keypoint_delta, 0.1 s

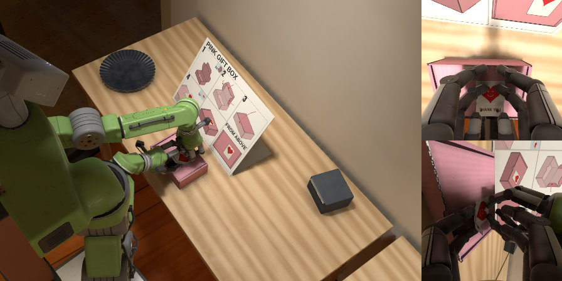R -36 1451 907, 67 53 52, 42 -85 32, 40, tips 18 -33 146, 18 23 146, -18 23 146, -18 -30 146. L 9 1472 939, 8 99 6, 60 0 -80, 13, tips 19 14 147, 18 -14 147, -18 -14 146, -18 14 146. Base. Camera 1547, 4 83 56, 100 -5 0

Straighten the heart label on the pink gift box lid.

R501500501518467512484534487t500532490i500462481m500462481r500541483 L498509500498499503503499496t500500500i500500500m500498502r500504502 B500500500
